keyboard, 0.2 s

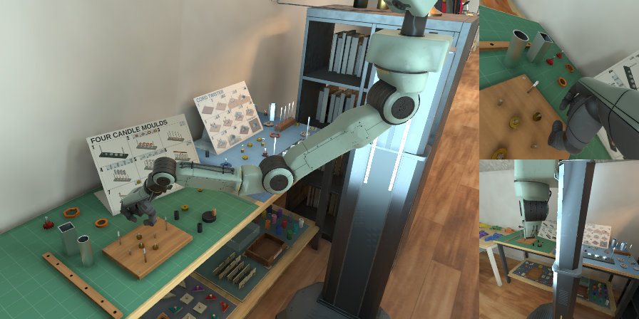R -312 772 955, 7 99 8, -93 4 38, 14, tips 22 33 129, 23 80 131, 8 52 89, -13 49 79. Base. Camera 821, 1 47 88, 100 -3 0

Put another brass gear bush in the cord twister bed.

> d9 r4 w45 k1 j1 x1 index 0 -1 0 ring 0 0 1
